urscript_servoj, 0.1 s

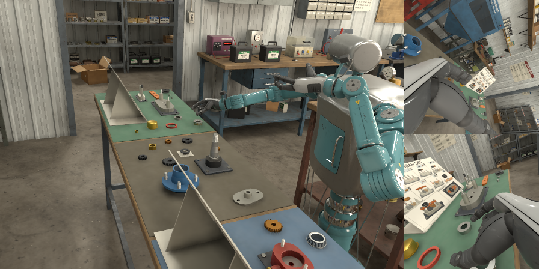R joints 42 64 -41 101 1 -59 150, 634 -471 70, 88 16 -45, 18 -98 2, 47, tips 15 4 124, 16 89 125, 6 44 74. L joints 71 52 -16 143 75 -62 149, 396 96 413, 10 -98 17, -92 -2 39, 96, tips 15 12 123, 21 -106 124, 4 -106 125. Torso joints 260. Base. Camera 891 1153 657, -17 -90 -40, -99 16 6
servoj([0.7304, 1.1167, -0.7122, 1.7678, 0.0195, -1.0313, 2.6262]) # right
rq_move(130) # right
set_thumb([0.015, 0.004, 0.124]) # right
set_index([0.016, 0.089, 0.125]) # right
set_middle([0.006, 0.044, 0.074]) # right
servoj([1.2323, 0.9077, -0.2721, 2.4933, 1.3058, -1.0820, 2.5938]) # left
rq_move(0) # left
set_thumb([0.015, 0.012, 0.123]) # left
set_index([0.021, -0.106, 0.124]) # left
set_middle([0.004, -0.106, 0.125]) # left
set_torso([0.260])
set_base([0.000, 0.000, 0.0000])

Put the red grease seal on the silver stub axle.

servoj([0.7365, 1.1039, -0.7149, 1.7560, 0.0149, -1.0306, 2.6204]) # right
set_base([0.000, 0.000, 0.0001])
